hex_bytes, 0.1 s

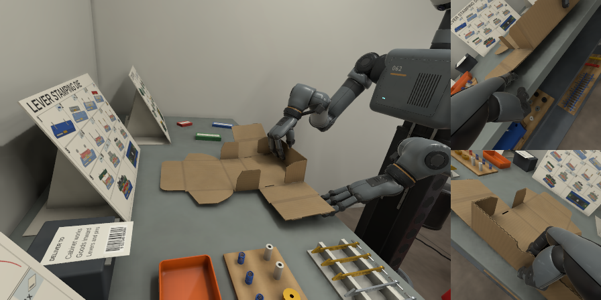R 242 307 755, 25 97 -7, -90 20 -40, 0, tips 17 37 123, 24 52 125, 6 49 123, -12 46 121. L 394 361 512, 5 100 0, 100 -5 -8, 50, tips 37 -81 91, 33 -142 96, 6 -154 101, -22 -145 97. Base. Camera 369, 4 38 92, 99 -11 0

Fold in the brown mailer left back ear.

7F780688176F7CB7F6FFF8008008008008008008008008008008008008077F27EC8008008007A0800800800800800800800800800800800800800800800
